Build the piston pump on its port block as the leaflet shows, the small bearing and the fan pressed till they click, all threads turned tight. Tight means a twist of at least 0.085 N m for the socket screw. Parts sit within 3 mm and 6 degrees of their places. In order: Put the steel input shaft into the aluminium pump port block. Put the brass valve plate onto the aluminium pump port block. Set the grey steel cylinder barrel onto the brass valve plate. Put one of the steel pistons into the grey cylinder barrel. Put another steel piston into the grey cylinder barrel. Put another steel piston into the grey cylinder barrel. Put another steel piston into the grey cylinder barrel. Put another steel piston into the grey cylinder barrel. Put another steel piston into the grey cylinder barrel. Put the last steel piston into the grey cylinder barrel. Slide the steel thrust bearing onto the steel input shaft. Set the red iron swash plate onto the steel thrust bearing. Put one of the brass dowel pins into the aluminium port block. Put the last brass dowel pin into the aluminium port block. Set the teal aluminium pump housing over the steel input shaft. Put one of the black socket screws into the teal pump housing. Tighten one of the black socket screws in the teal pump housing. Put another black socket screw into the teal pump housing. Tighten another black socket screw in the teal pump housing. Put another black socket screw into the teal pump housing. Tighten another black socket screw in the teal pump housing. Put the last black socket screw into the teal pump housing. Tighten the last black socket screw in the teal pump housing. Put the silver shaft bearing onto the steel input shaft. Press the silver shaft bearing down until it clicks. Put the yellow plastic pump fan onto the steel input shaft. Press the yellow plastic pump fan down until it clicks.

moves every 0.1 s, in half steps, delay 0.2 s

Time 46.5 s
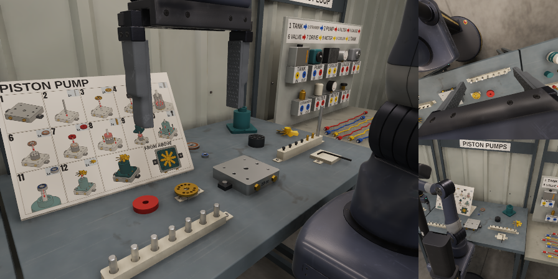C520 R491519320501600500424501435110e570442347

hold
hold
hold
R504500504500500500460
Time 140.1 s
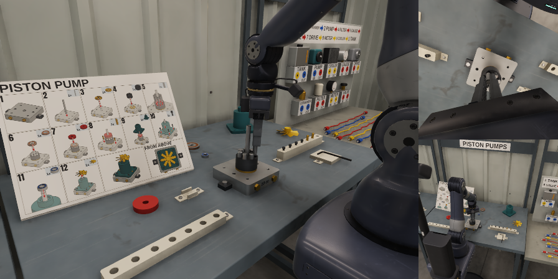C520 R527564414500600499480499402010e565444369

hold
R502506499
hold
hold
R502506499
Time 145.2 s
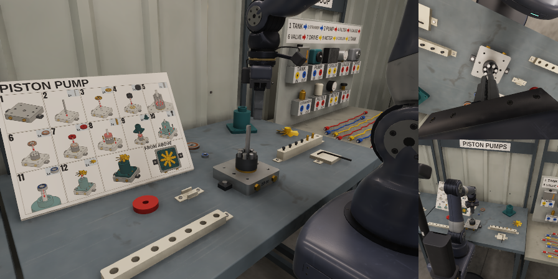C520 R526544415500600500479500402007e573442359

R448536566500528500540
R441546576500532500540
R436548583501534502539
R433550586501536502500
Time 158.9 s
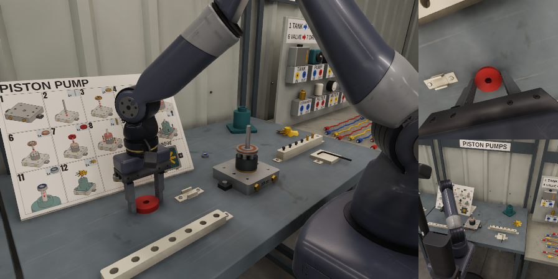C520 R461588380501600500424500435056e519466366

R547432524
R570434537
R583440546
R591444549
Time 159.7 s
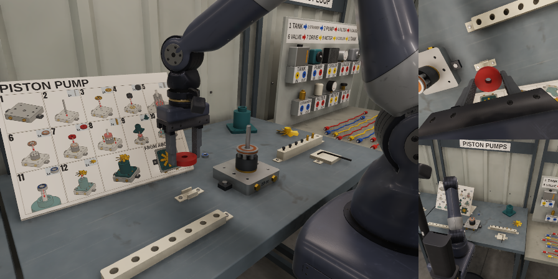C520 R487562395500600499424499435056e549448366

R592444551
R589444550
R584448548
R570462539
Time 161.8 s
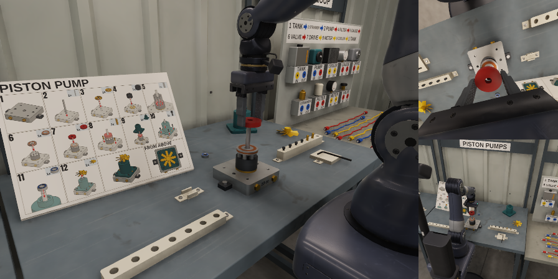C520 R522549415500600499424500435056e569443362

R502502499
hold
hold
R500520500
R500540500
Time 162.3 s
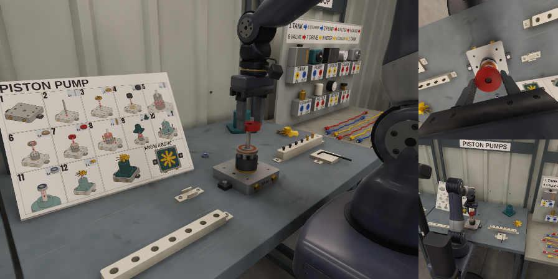C520 R522551415499600500424499435056e568443363

R500550500
R499548498
R499536498
R500524500
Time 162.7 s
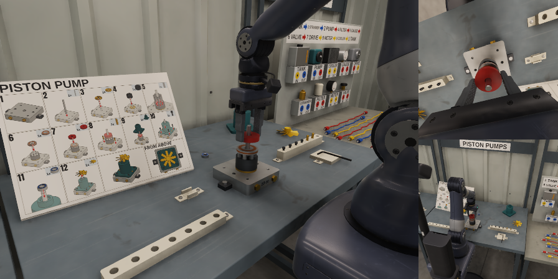C520 R522560414500600499424499435056e565444367

R502512499
hold
hold
R500500500500500500514
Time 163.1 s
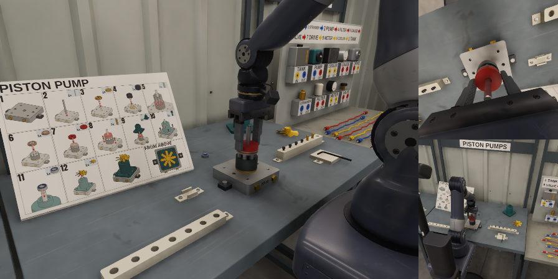C520 R522565414500600500424499435056e562445370

hold
hold
hold
R503494501
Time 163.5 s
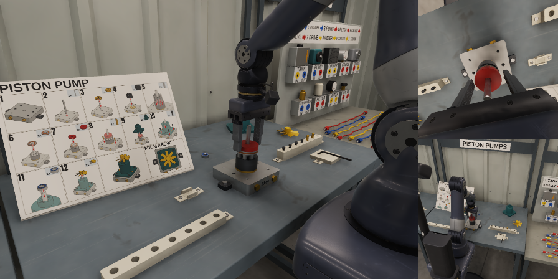C520 R522565414500600500424499435070e562445371

R503474501
R502452499
R502440499
R500436500
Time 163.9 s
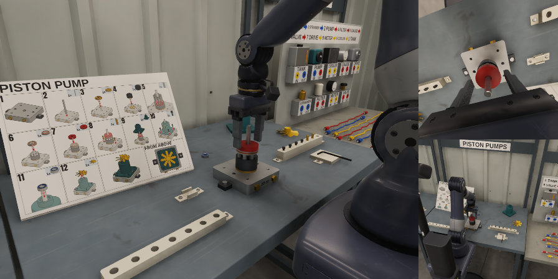C520 R522561414500600500424499435070e563445369

R504436503500502500500
R511438508500504500460
R528460524500510500460
R545482542500520500460
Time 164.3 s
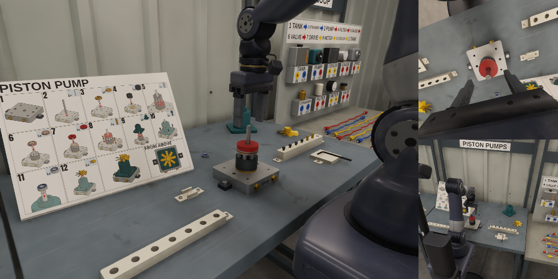C520 R522548415499600500423499436070e569443362

R566502561499528498462
R581514574499534498500
R590520583500538500500
R593522586500540500500
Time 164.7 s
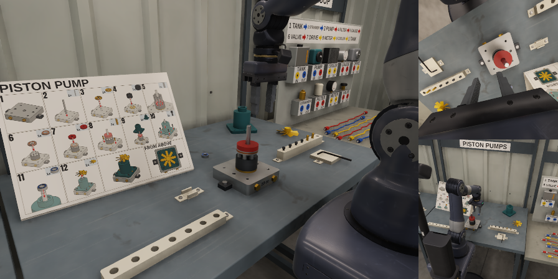C520 R536545428500600499412499453031e572443364

R593522586502540499500
R593522586502540499500
R593522586502542499500
R594522587501542497500
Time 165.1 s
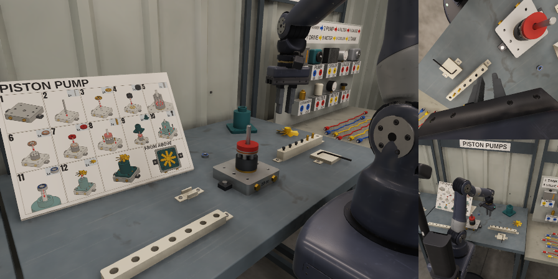C520 R556550446499600499402499481020e573445377

R593522586499540498500
R592522586500540500500
R587520582502538499500
R581522574501534497500
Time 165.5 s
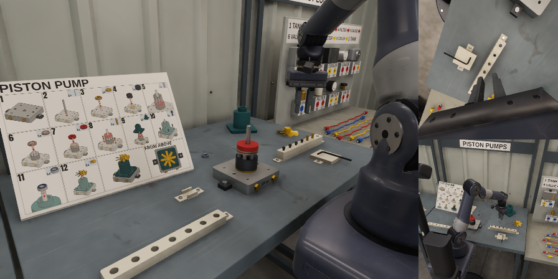C520 R576555465499600499401499512020e578451393

R561538557501526497500
R541556538502518499500
R520564517502510499500
R504564504
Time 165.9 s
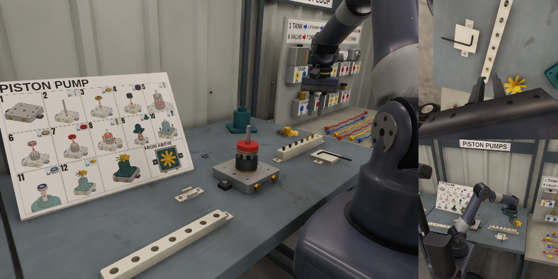C520 R589561477499600499405500531020e583458403

R499554498
R499542498
R500534500
R499530498
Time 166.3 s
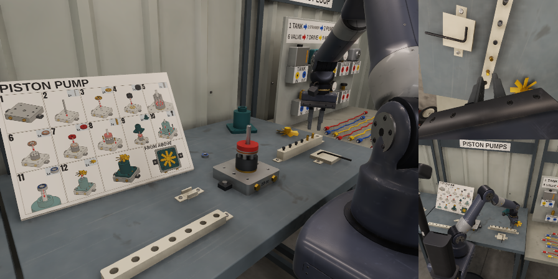C520 R591574478500600499406500534020e585463410

R501516497
R501504497500500500480
R499498498
hold
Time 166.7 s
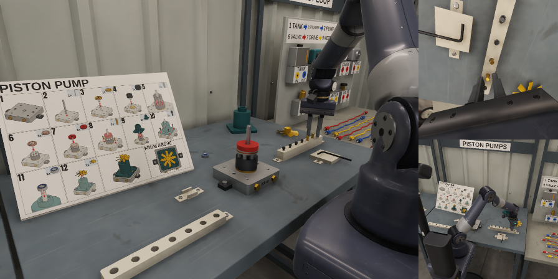C520 R591579478500600500406500534019e585466413

hold
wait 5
R501498497
hold
hold
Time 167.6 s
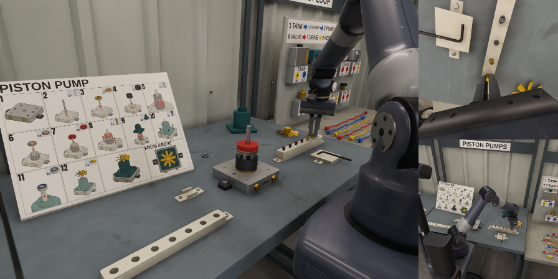C520 R590579478500600499406500534006e585466413

hold
R499476498
R498450496
R494438492
R486442485
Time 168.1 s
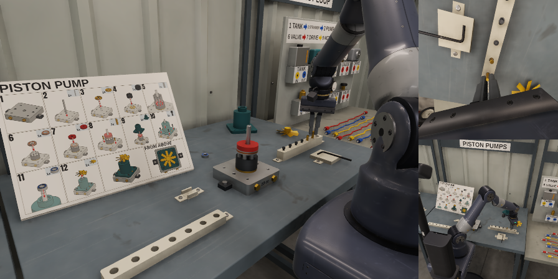C520 R590574478500600499406500534006e585464410

R467464469
R448486452
R430502434
R418510424
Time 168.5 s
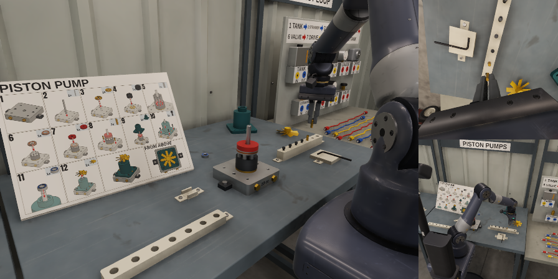C520 R585566473500600500406500534006e583459405

R412512416
R411512415
R409512415
R409514415
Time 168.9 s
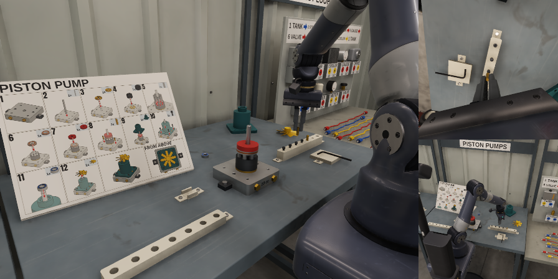C520 R567568456500600500406500534006e575453395

R410514417
R410512417
R416512421
R425510430
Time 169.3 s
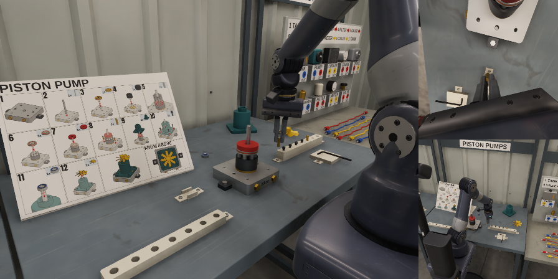C520 R545571436501600500406501534006e566449384

R442508446
R459506462
R480502481
hold
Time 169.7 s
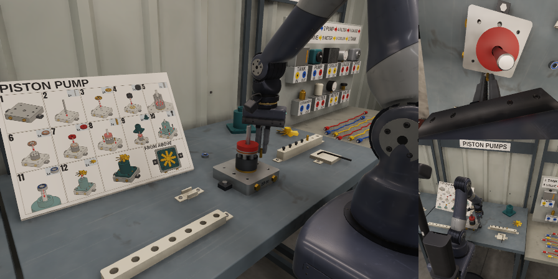C520 R532573423501600500406501534006e560448379

hold
hold
R500500500
hold
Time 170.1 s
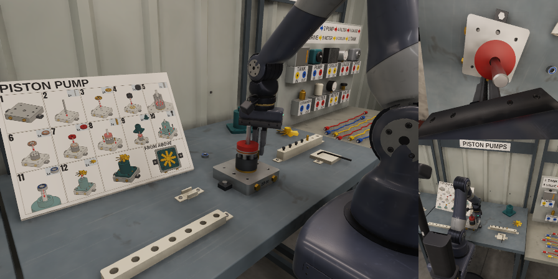C520 R531573423500600499406501534006e560448379

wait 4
R503500501
hold
hold
hold
R501508502
R501516502
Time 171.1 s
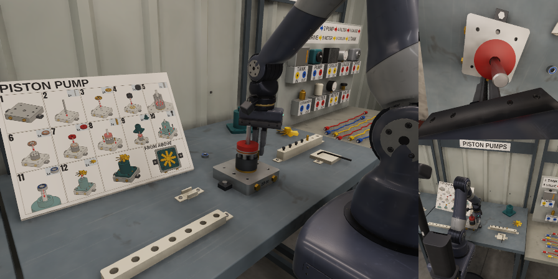C520 R531574423500600499406501534006e560448379

R501518502
R502516499
R502514499
R502514499
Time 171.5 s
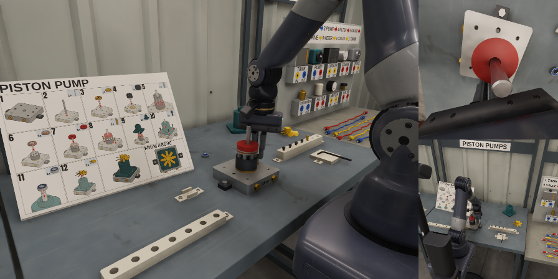C520 R531577423500600499406501534006e558449382

R502516499
hold
hold
R502504499
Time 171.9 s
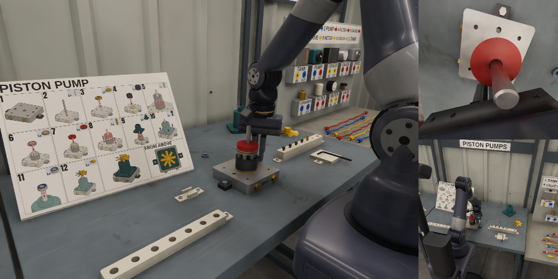C520 R531578423500600499406500534006e558450383

R502500499500500500510
R502500499500500500507
hold
hold
R500496500
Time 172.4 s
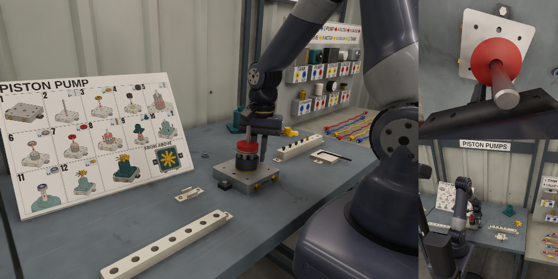C520 R531578423500600499406500534013e558450383

R500488500
R502478499
R502476499
R501480502
R500488500
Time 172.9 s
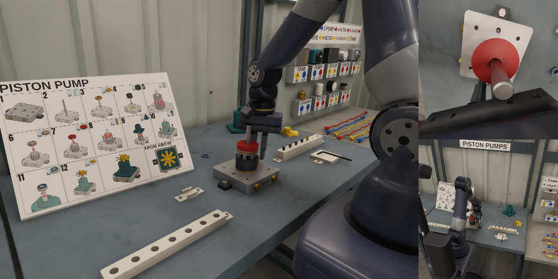C520 R531576423500600499406500534013e559449381

hold
hold
R503500501500500500487
hold
